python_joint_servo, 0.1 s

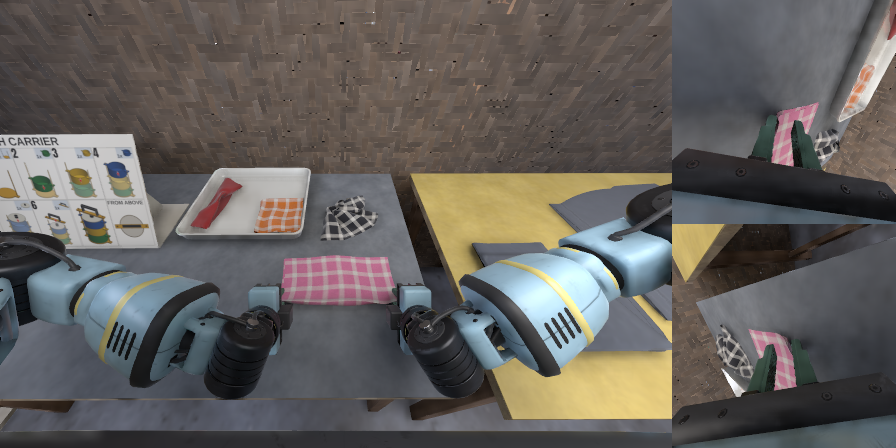R joints 118 31 -127 138 21 -87 32, 426 -138 832, 70 1 -71, -71 -1 -70, 21. L joints 104 34 -113 137 18 -95 22, 426 128 831, 71 2 -71, 71 1 71, 21. Torso joints 401. Base. Head 0 46. Camera 197 0 1307, 70 0 -72, 0 -100 0
right.servo_j([2.064, 0.540, -2.223, 2.409, 0.362, -1.518, 0.565])
right.gripper.move(0.021)
left.servo_j([1.816, 0.597, -1.965, 2.387, 0.315, -1.656, 0.375])
left.gripper.move(0.021)
torso.move(0.401)
base.move(0.000, 0.000, 0.000)
head.move(0.001, 0.799)

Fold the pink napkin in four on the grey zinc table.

right.servo_j([2.069, 0.543, -2.214, 2.431, 0.383, -1.529, 0.565])
right.gripper.move(0.024)
left.servo_j([1.817, 0.598, -1.955, 2.409, 0.336, -1.673, 0.376])
